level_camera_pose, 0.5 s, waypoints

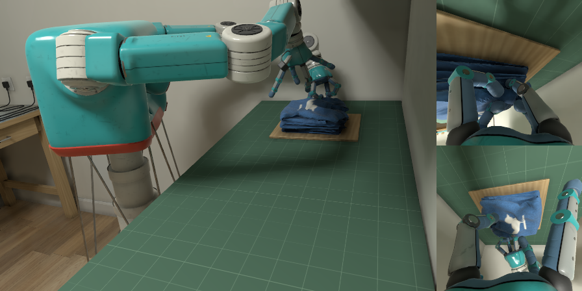R 218 226 969, 23 95 22, -23 -17 96, 50, tips 0 -31 123, 95 0 110, 0 32 123, -97 0 108. L 330 333 1110, 15 87 -47, 76 19 62, 6, tips 0 0 123, 19 0 91, 0 -19 91, -19 0 91. Base. Camera 393, -4 37 93, 99 11 0
R554556492523595522477483596050t500500500i500500500m500500500r500500500 L582583527515587453576519562006t500500500i500500500m500500500r500500500 B500500500

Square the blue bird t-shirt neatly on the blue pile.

Ri501500499 L581583525515587453576519562006t500500499
